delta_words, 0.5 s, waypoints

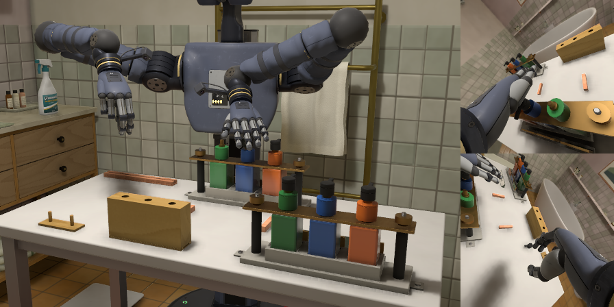R -259 234 1230, 0 100 0, 39 0 -92, 39, tips 15 20 124, 24 73 125, 6 74 126, -10 41 66, -22 39 60. L 22 300 1227, 3 98 -22, -11 22 97, 30, tips 55 -103 75, 27 -143 97, 5 -153 102, -17 -145 97, -40 -123 85. Base. Camera 1277, 0 24 97, 100 0 0

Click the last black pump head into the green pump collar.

R right 0 open 1t500500500i500500500m500500500r500500500l500500499 L up 75 tipaway 11 tipleft 2 open 1t501499499i500500500m500500500r500500500l500499500 B500500500
